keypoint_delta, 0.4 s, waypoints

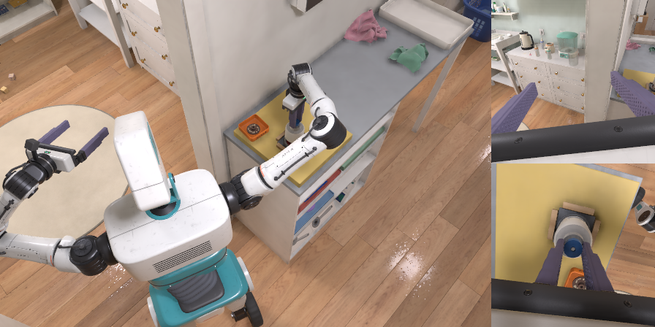R 150 1233 991, 0 100 0, -65 0 -76, 30. L -515 935 742, 31 29 91, 95 -9 -30, 128. Base. Camera 1413, -3 84 54, 100 4 0

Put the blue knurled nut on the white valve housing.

R500500500508500509492500491 L500500500 B500500500
